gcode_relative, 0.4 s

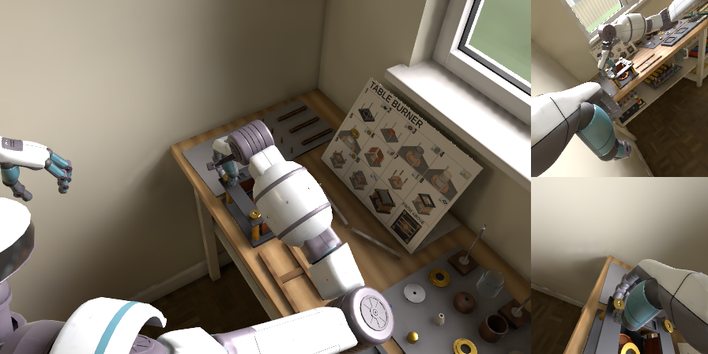R 715 -211 131, 0 1 -100, 84 54 0, 16, tips 20 40 152, 34 78 154, 8 75 153. L 500 177 255, 1 0 -100, -50 86 -1, 58, tips 21 -19 153, 30 -97 154, 6 -97 155. Base. Camera -123 -447 1100, 66 10 -75, 15 -99 0

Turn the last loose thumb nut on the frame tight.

T1 G91 G1 X0.0 Y1.2 Z-0.2 A-0.3 B0.5 C-44.4 S2.8
T1 M100 (thumb) -4.2 -17.4 6.3
T1 M100 (index) 2.2 9.4 3.1
T1 M100 (middle) 0.4 5.8 2.7
T2 G91 G1 X0.0 Y0.0 Z0.0 A0.0 B0.0 C0.0 S57.7
